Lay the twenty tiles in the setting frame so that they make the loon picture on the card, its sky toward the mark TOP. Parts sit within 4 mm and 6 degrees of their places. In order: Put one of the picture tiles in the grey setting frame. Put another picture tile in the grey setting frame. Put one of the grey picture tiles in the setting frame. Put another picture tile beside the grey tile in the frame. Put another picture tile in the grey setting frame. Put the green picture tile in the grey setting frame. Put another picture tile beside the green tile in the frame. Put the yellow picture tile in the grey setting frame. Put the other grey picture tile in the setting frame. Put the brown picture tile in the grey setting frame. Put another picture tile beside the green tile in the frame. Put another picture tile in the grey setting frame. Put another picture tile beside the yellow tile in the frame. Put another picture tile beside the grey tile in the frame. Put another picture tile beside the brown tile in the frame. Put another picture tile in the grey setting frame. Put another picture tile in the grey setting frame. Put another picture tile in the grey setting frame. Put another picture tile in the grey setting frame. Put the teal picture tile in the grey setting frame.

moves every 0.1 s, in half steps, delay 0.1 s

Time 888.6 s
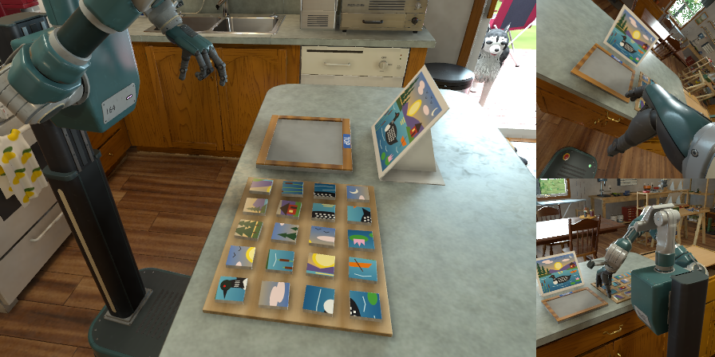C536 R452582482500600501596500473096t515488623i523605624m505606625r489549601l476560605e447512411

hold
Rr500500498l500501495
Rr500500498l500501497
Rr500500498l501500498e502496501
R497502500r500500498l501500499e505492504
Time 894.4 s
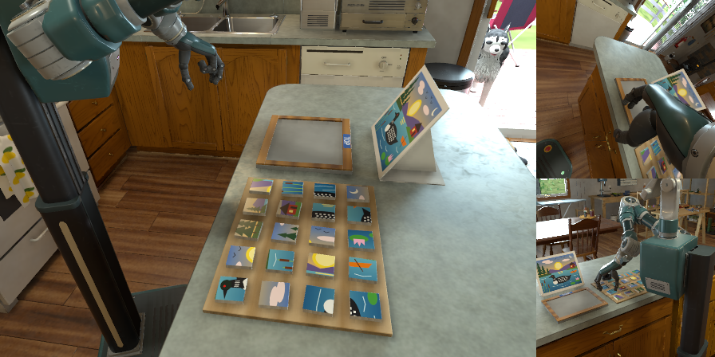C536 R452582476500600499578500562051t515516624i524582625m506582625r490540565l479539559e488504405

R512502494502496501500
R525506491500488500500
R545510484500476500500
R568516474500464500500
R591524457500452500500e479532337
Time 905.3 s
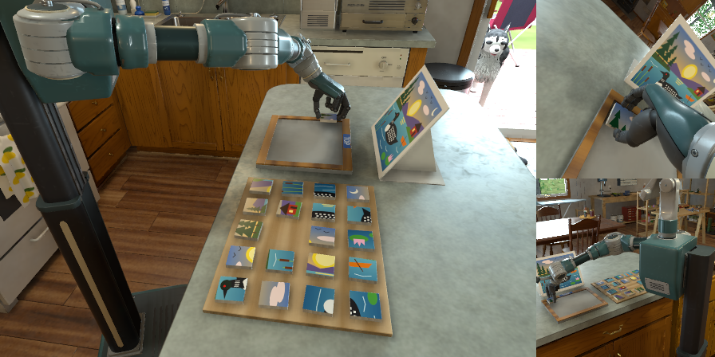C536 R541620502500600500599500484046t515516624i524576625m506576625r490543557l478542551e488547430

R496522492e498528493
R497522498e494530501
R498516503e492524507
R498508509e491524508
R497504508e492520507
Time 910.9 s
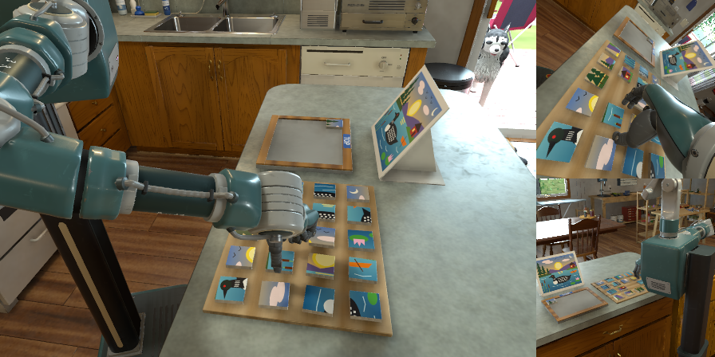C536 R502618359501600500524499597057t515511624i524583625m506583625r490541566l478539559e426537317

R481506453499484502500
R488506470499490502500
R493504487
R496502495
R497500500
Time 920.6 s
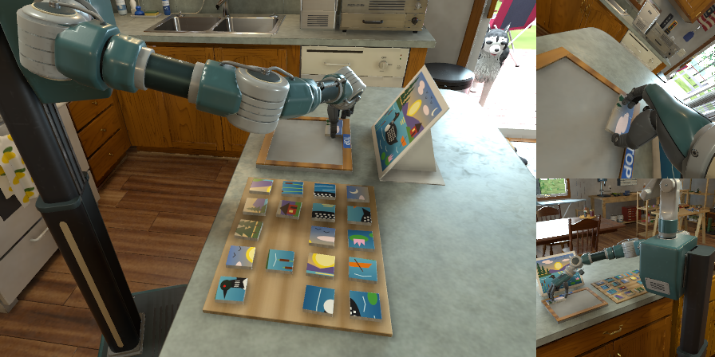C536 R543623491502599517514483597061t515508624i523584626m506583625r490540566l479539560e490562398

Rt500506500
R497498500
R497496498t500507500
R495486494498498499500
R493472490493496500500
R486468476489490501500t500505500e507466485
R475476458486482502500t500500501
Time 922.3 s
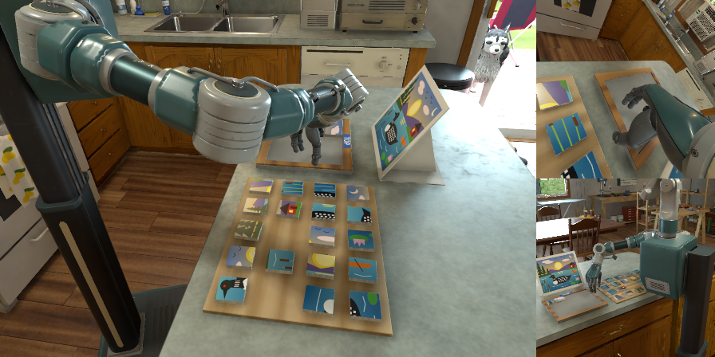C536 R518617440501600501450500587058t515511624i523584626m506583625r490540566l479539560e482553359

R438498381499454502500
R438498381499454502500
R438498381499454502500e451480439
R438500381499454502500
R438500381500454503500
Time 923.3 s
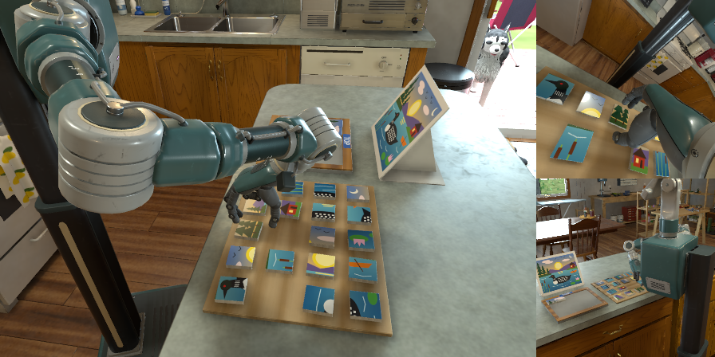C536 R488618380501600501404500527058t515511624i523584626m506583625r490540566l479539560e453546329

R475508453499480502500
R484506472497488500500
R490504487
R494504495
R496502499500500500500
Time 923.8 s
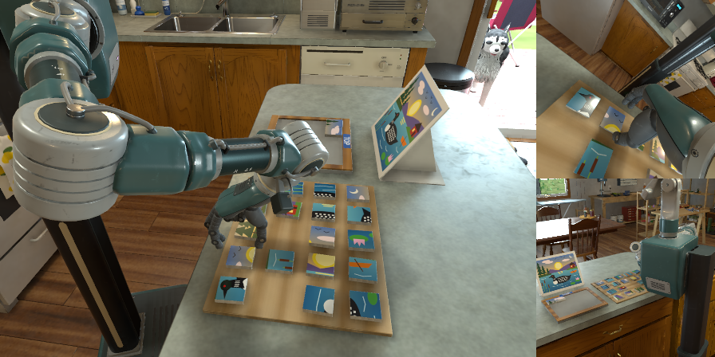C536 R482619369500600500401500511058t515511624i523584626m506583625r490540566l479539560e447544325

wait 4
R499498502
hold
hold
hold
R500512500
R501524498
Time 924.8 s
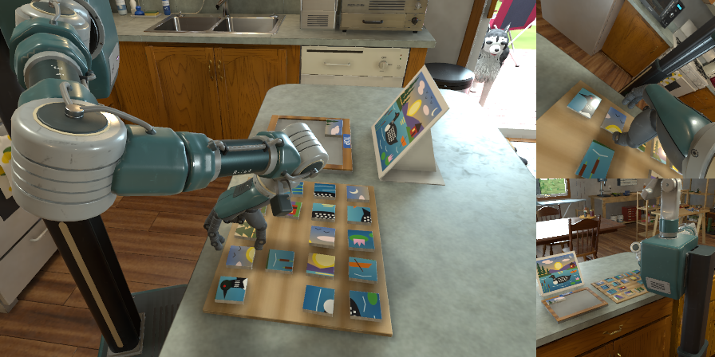C536 R482620368500600500401500511058t515511624i523584626m506583625r490540566l479539560e447544325

R500530500
R499528502
R497520500
R497512500500500500500
hold
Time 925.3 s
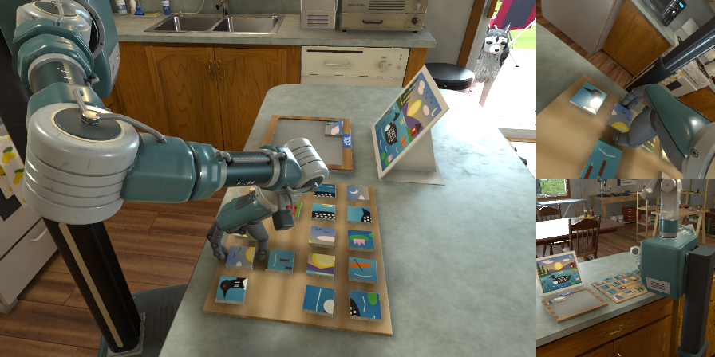C536 R483626368500600500401500511058t515511624i523584626m506583625r490540566l479539560e449546326

hold
hold
Rt500506500i500495500m500495500
Rt500511500i500490500m500489500
Rt500512500i500489500m500488500
Rt500512500i500495500m500495500
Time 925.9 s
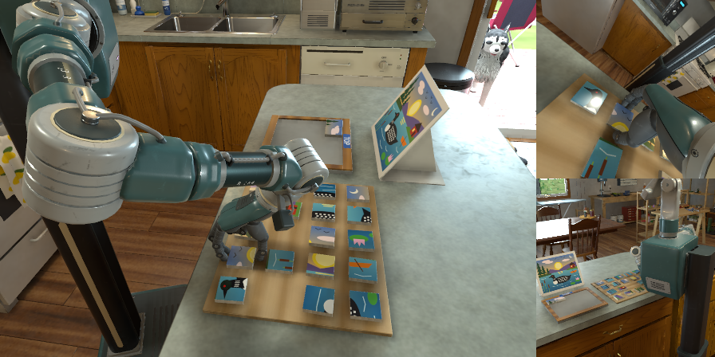C536 R483626368500600500401500511048t515514625i523577626m506576625r490540566l479539560e449546326

Rt500501500i500499500m501500500
R496502502t500506499i500497499m500498499r500500498l500500498
Rt500508499i500496499m500497499r500500497
Rt500510499i500495499m500496499r500500497l500500497
R496498502r500500497
R496494502r500500497l501501498
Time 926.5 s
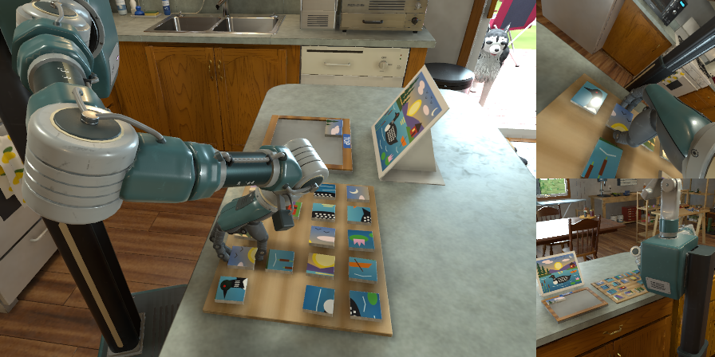C536 R483626368500600500401500511046t515514625i524575625m506575625r490540563l479539557e449546326

R496484502t501509499r500500497l501501498
R498472503
R501466506500502500500t501510499r500501497l500500498
R503466512500508500500
R509470525500520500500t501509499l500500498e506490502
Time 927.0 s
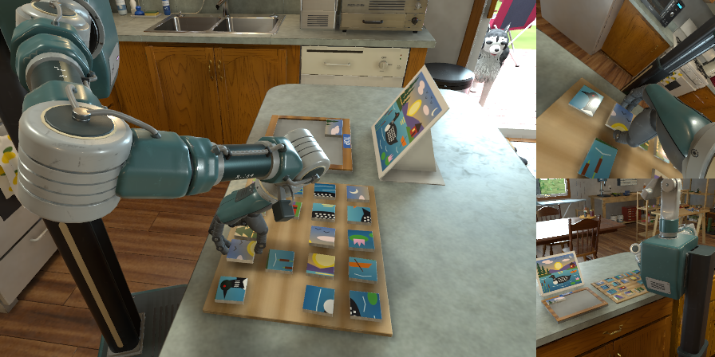C536 R483621369500600500401500512045t515514625i524575625m507575625r490541559l479540554e448545325

R518476542500534500500e515490507
R530486566498554499500r500501499l500501499e523498513
R540494589498572499500e522512514
R548498605498586499500e523512516
R550500609500590500500t501509499r499501499e522510514
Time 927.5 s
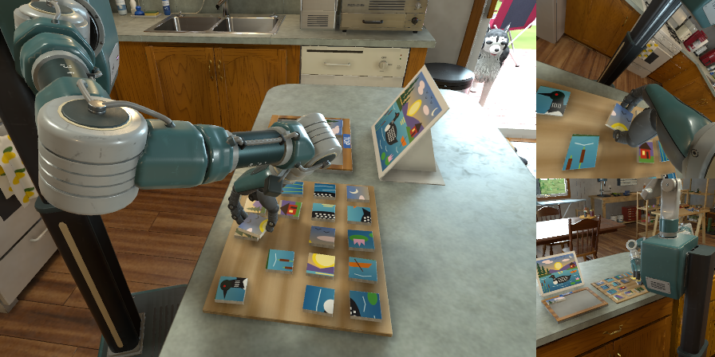C536 R490617384500600500415500553045t515514624i524575625m507575625r490542557l478541552e452544327

R551500607500590497500e519506512
R551500607500590497500
R550500609500592497500
R550500609500592497500
R546500604500586497500
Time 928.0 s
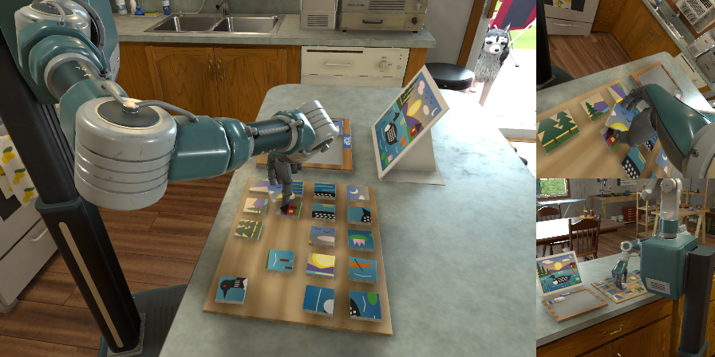C536 R504617411499600499479501598045t515514624i524575625m507575625r490542557l478541552e458547332

R542498593501576496500
R538500585501570496500e538494532
R536500581500566497500e542504540
R536498581500564497500e540528546
R535500582500566497500e535558552
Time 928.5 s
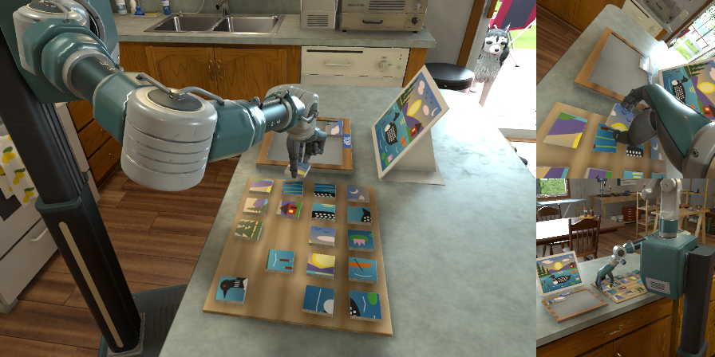C536 R515617433498600499541501591045t515514624i524575625m507575625r490542557l478541552e467547340

R540500592498576496500e541578575
R547500602499586494500e551580605
R554498610499590494500e558566631
R553498609498590496500e556550650
R547500602498584496500e546538654
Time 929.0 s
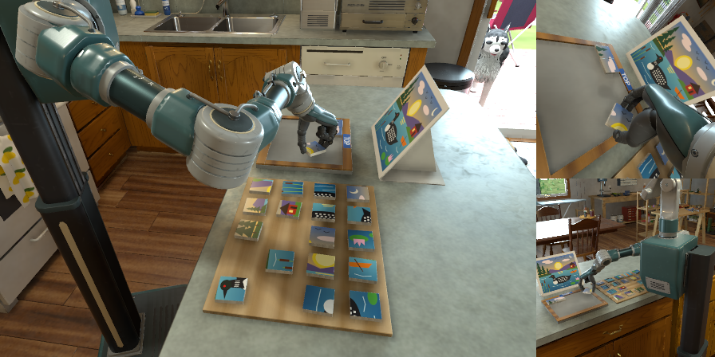C536 R527617457499600500590501544045t516514624i524575625m507575625r490542557l478541552e480563362

R540502592498576496500e531526650
R533504571498562496500e516518626
R523506553498546496500e507510599
R513506533498530496500
R505504519498518499500
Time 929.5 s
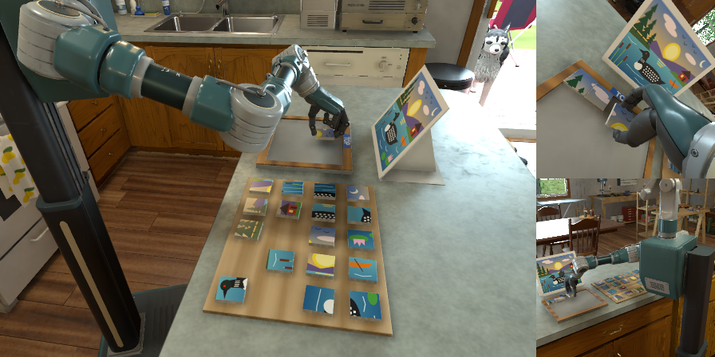C536 R536619475499600500600501491045t516514624i524575625m507575625r490542557l478541552e487569395

R503502510
hold
hold
hold
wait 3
R498508499
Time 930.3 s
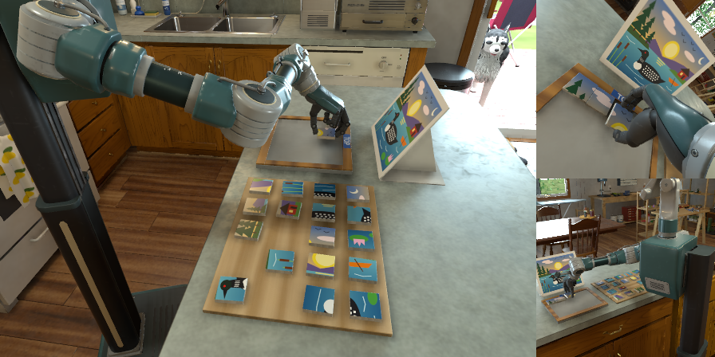C536 R537619477500600500599500485045t516514624i524575625m507575625r490542557l478541552e487570400

R500516497501498498500
R500520497
R499518502
R500512507
R500506510
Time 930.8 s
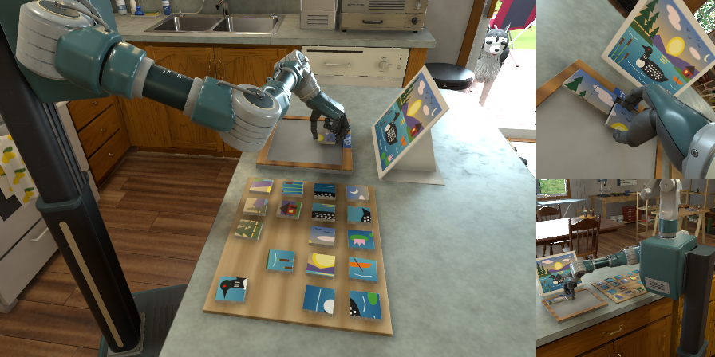C536 R537624477500600501599500486045t516514624i524575625m507575625r490542557l478541552e486572400

R500504507
R498508503
Rt502509499m499496499l500500499
hold
hold
R496500502498498499500t501505500i500498500m500498500
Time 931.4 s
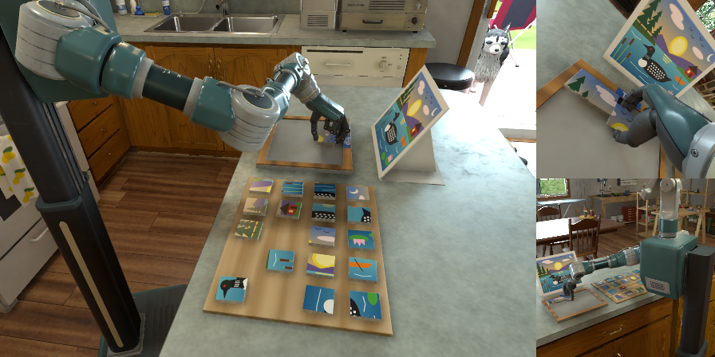C536 R538625478500600501599500486045t515514624i524575625m506575625r490542556l478541551e486572401

R496498502498500493500t500501500i501500500m501500500l500500501
R493494502497502485500t500499500i500501500m500501500
R490492500496504476500t500498500i500502500m500502500
R494492498497502478500t500498500i500502500m500502500
R500494497498502483500t500496500i500506500m500506500r500499501l501500501
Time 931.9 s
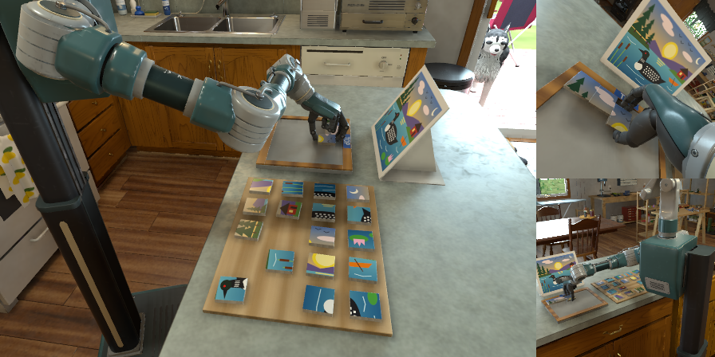C536 R537623478512599498598488485049t515513624i524577625m506577625r489542557l478541552e486573401

R511498496t500496500i500506500m500506500r500499504l501498503
R520500497t500498500l501499503
R525500497r501497504l501498503e505490504
R524500498t500502500r501498504l501498503e505490504
R516500499500500497500t500503500l501499503e503494502
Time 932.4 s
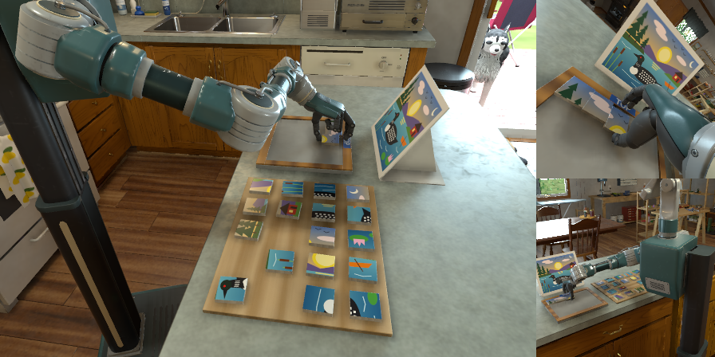C536 R542623477516599497597483485060t515508624i524583625m506583625r490540562l479539556e486572401

R507500500r500500502
Rt500503500r500500502
Rl500500501
Rt500504500r500501501
Rr499501501l500501501
Rt501504500
hold
Rt501504500
R497498500
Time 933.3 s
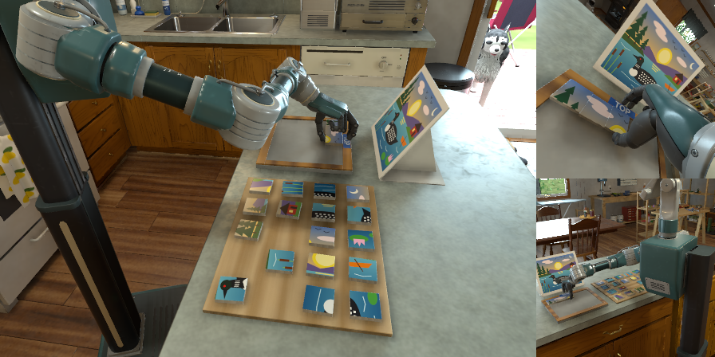C536 R543623476517598497597483485059t515509624i524583625m506583625r490540566l479539559e486572401

R494496501
R494486498500498503500
R493472490500494507500
R494468472501486511500t500501500
R488476450500476513500t499498500
R484486419500464513500
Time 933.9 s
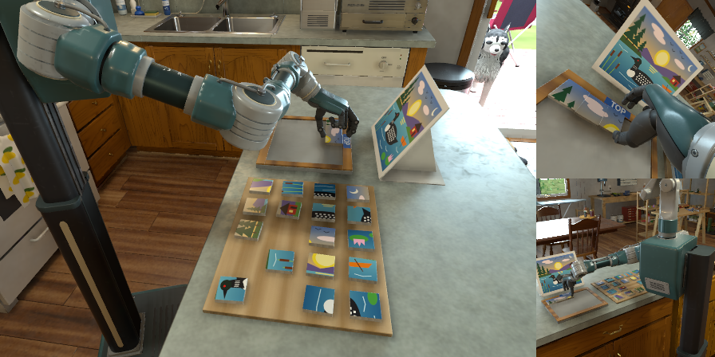C536 R542619475514599498598486487055t516513624i524583625m506583625r490540566l479539559e487570396

R479494390500450513500e478472352
R475500372499442514500t500499500e462462337
R474498366499438514500e448454344
R472498370499438512500e436454360
R472498370500438507500e428452374
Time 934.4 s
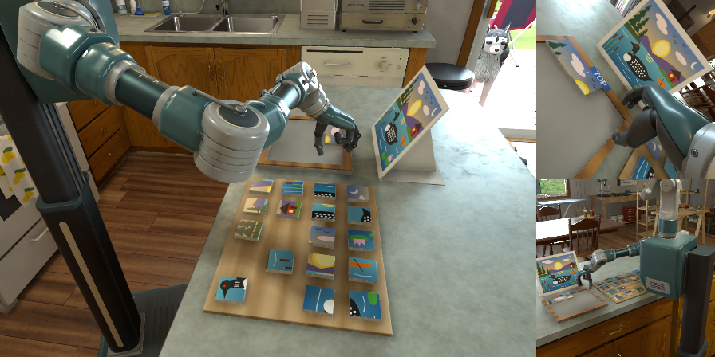C536 R537617447502600500595498531057t515511624i524583625m506583625r490540566l479539559e480562361

R473500371500440503500e424450389
R474500374502442501500e425454407
R474500379502444501500e431464426
R478500385502446501500
R477502389502448501500
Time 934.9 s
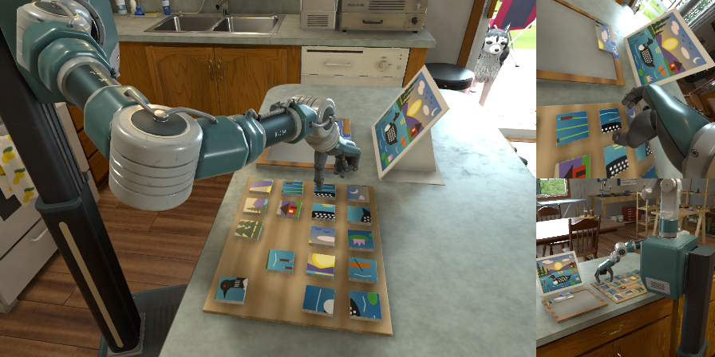C536 R531617414500600500567500574057t515510624i524583625m506583625r490540566l479539559e462551335

R477502392502448501500
R478502397502450501500
R482504413500458500500
R484508435500468500500
R489508459500478500500
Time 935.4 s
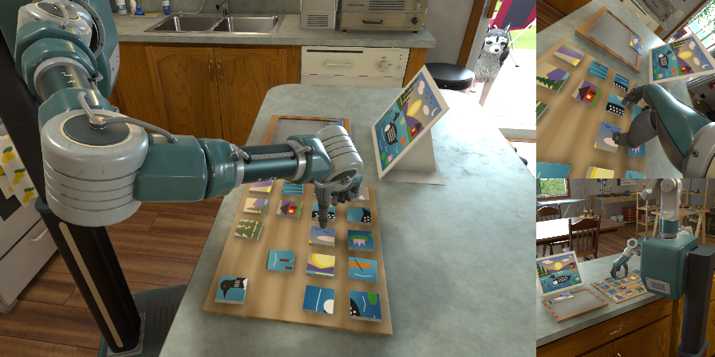C536 R526618387500600501531499595057t515510624i524583625m506583625r490540566l479539559e451548327

R493506477499488502500
R497502490499494502500
R497502498
hold
hold
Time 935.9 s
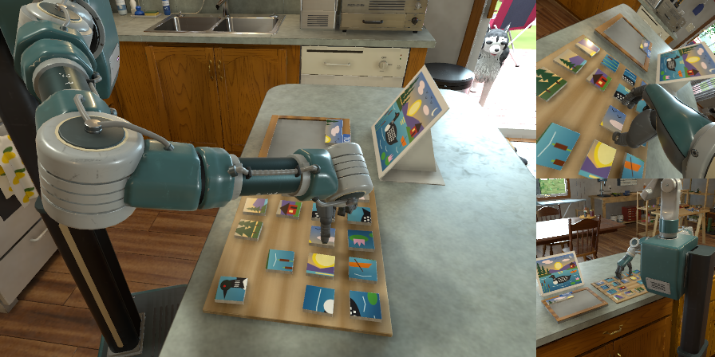C536 R525620381500600500520500598057t515510624i524583625m506583625r490540566l479539559e450549327

hold
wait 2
R495510504
R491524505
R489530504
R493526502
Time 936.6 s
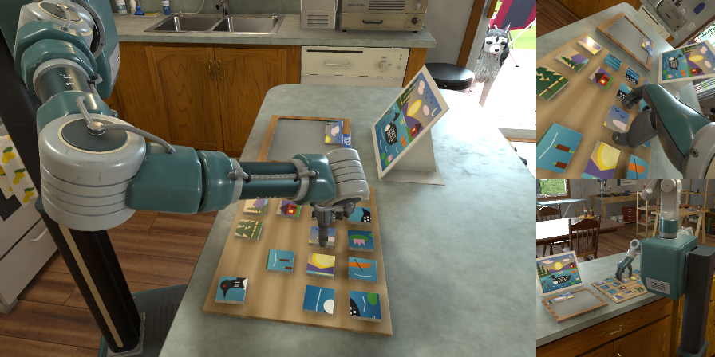C536 R524623381500600500520500598057t515510624i524583625m506583625r490540566l479539559e450550327

R497518500
R499512502
Rm500501500
hold
hold
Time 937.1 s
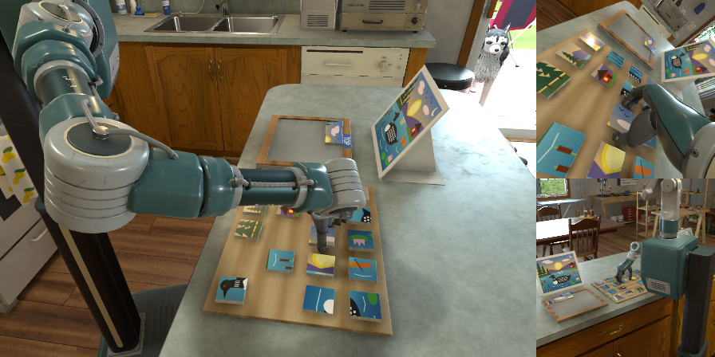C536 R523626381500600501520499598057t515510624i524583625m506582625r490540566l479539559e451551328

R497504500498500499500t500506500i499494500m500495501
Rt500511500i499489500m500489501
Rt500512500i500488500m500488500
Rt500501500i500500499m500499500
Rt500504499i500499499m500501499r500500499l500500499
Rt500507499i499498499m500500499r500500497l500500497
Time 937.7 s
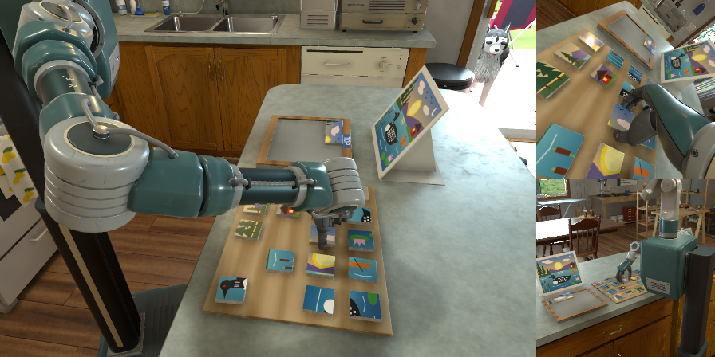C536 R524626382501600501520499598047t515515625i524577625m507577625r490540566l479539559e451551328

R497502498i499496500
R497496500t501507500i499494500m500496500r500500497l501501497
R497486500r500500497
R497474500
R498466506500504500500t501508499r500500497l500500498
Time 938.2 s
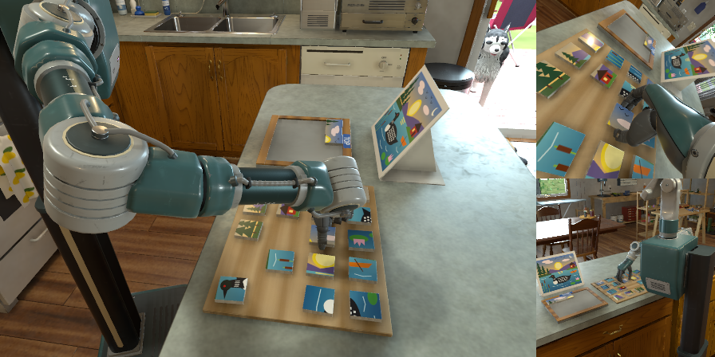C536 R524625381500600500520500598046t515516625i523576626m507577625r490540561l479540555e450551327

R499464514500506500500
R503470532500516500500
R506476555500528500500r500501498l500501498e506488502
R507486576497538500500
R510492591497546500500
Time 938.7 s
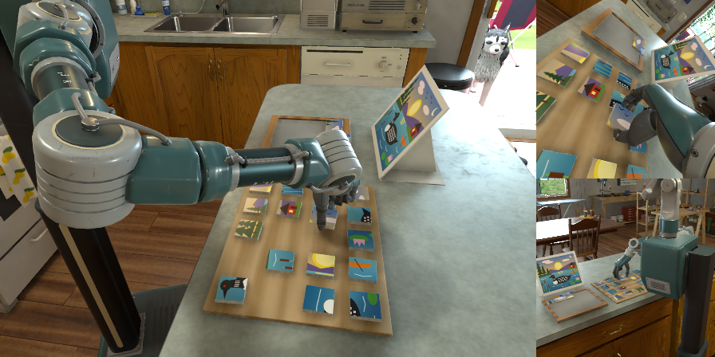C536 R524618387500600500531500595046t515516625i523576626m507577625r490540559l478541553e450548327

R510498601498552499500t500508499i500495499r500501499
R512498603500554497500
R511498604500554497500
R511498607500554500500e549552551
R514500617498562499500e559570571
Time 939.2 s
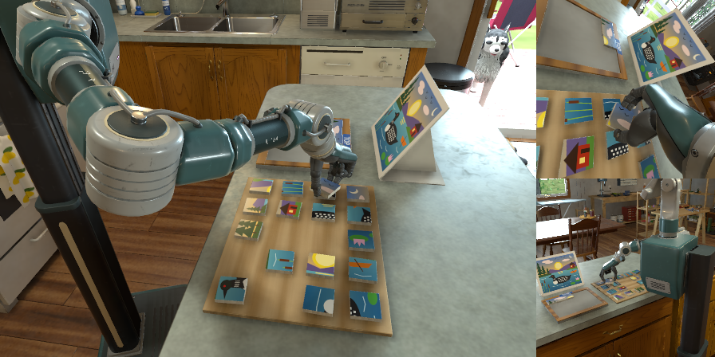C536 R528617411500600499568501574046t515516625i524576625m507577625r490542557l478541552e459550333

R517500629498570499500
R519498639500574497500
R518500637500572497500
R515502625498566496500
R511504610497560498500
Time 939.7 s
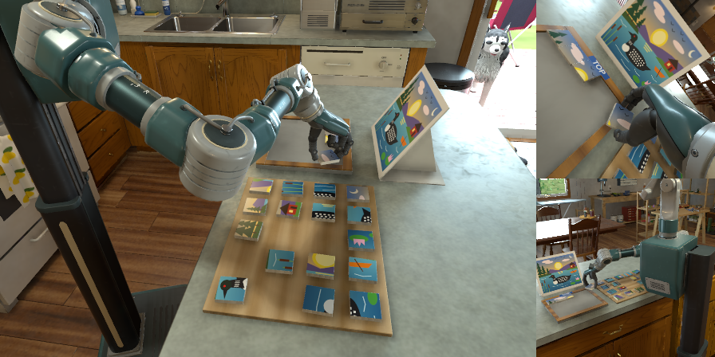C536 R533617447500600501598500519046t515516625i524576625m507577625r490542557l478541552e477567359

R510504586498548499500e533520621
R507506563498536499500e520510591
R504506538498522499500
R497506523500512500500
R499502512
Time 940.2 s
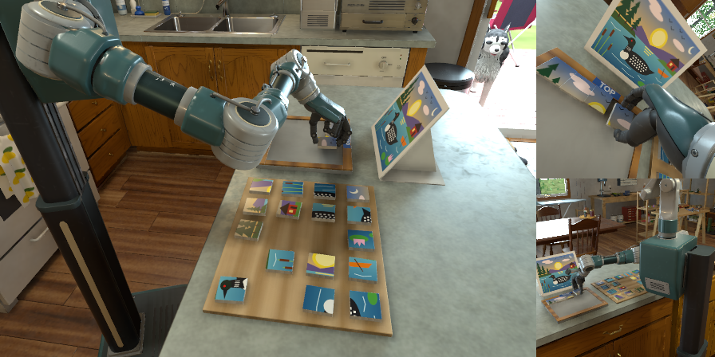C536 R535619464500600500599500486046t515516625i524576625m507577625r490542557l478541552e485572386

R499500504500502500500
R499500502t502509499r500501499
hold
hold
hold
